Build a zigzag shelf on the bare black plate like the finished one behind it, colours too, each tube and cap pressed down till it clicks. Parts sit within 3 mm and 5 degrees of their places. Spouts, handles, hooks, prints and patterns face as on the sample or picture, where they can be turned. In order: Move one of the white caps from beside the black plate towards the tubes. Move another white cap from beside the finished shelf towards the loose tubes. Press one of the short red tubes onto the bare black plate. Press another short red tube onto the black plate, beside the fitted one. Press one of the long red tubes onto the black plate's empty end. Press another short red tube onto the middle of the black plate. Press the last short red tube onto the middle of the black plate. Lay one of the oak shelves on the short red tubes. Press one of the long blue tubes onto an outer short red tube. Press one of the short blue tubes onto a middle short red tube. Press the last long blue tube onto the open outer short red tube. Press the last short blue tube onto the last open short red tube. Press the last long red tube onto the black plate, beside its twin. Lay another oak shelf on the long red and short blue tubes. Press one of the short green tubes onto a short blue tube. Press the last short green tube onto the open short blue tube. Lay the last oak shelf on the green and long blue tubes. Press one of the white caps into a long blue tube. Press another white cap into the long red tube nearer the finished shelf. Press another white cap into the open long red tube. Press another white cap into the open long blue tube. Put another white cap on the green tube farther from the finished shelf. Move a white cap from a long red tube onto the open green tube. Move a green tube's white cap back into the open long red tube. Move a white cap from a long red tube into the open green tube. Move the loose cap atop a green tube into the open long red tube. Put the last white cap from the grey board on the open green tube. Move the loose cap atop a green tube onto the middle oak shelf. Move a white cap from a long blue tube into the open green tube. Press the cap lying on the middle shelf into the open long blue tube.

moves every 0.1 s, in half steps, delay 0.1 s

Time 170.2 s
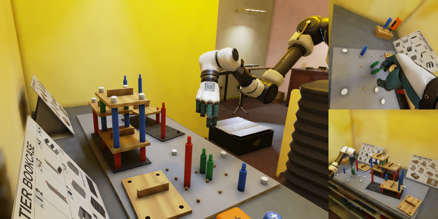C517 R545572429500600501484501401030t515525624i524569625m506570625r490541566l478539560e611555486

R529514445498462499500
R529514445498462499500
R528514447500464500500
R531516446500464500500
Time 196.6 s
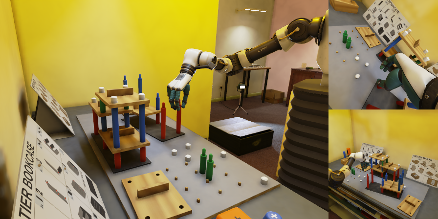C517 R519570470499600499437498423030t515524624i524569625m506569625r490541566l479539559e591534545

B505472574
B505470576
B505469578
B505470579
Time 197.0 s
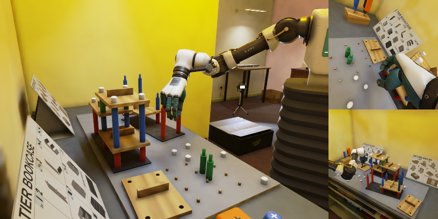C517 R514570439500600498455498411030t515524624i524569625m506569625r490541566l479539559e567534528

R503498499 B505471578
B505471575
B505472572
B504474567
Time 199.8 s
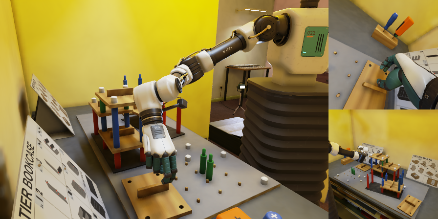C517 R502593382501600500534500406030t515524624i524569625m506569625r490541566l479539559e529532473

R476522524499490502500
R487512516500494500500
hold
hold
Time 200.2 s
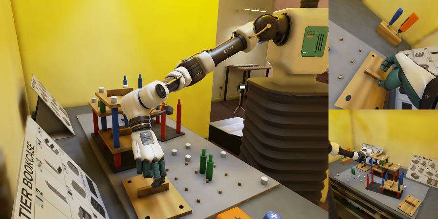C517 R496599386501600500541499409030t515524624i524569625m506569625r490541566l479539559e530533470

R504496502
hold
R502498501
R504506502
R503514504501500503500
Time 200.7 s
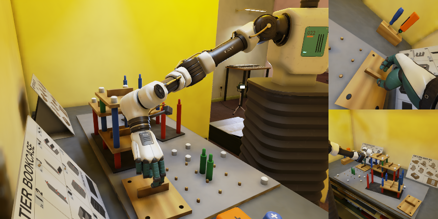C517 R496599387501600500542500409030t515524624i524569625m506569625r490541566l479539559e531533469

R503524504
R504528502t500505500i500496500m500496500
R504524502
R504516502i500496500m500495500
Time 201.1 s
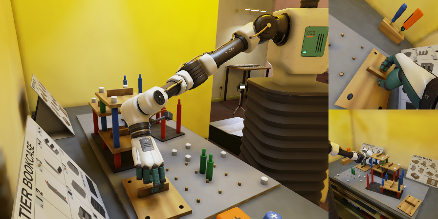C517 R496604387500600500542500409028t515525624i524568625m506568625r490541566l479539559e533536467

R504506500t500504500i500496500m500495500
Rt500504500i500496500m500495500
Rt500504500i500496500m500495500
R503496504t500504500i500496500m500495500
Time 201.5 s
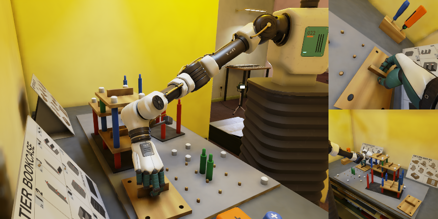C517 R496607387500600500542500409016t515531624i524563625m506562625r490541566l479539559e534537466

Rt500504500i500496500m500495500
Rt500504500i500496500m499500500
Rt500499500i500496500m500501500
Rt500505498i499498499m500496498
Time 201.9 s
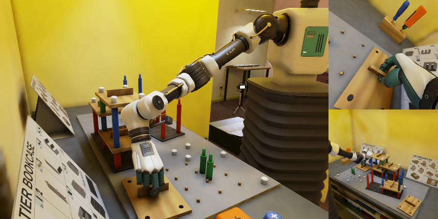C517 R496607387500600500542500409009t515534625i524559625m506558626r490541566l479539559e534537466

Rt501515495i498494498m500491497r500500498l500500498
R504496502t502524491i498490496m499488495r500500497
Rt503525489i498489495m499488494l501500497
Rt503525490i498489495m499487494r500500497
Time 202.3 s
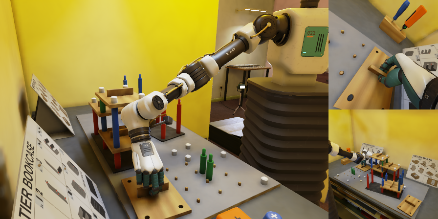C517 R496607387500600500542500409006t515536624i524557625m506557625r490541564l478540558e534537466

Rr500500497l501501498
Rl500500498
Ri498489496r500501497l500500498
R505494503
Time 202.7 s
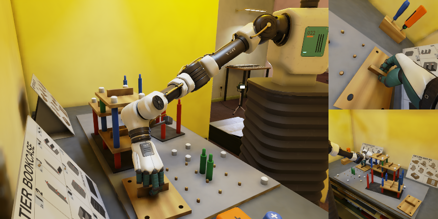C517 R496607387500600500542500409006t515536624i524557625m507557625r490541560l479540555e534537466

Rr500501497l500501498
R504494502
hold
Rr500501498l500501498
R504488502
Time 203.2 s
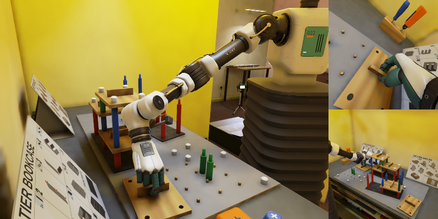C517 R496607387500600500542500409006t515536624i524557625m507557625r490542557l478541552e534537466

R504478502
R502462501
R504446500500498500500
R505426498500494500500
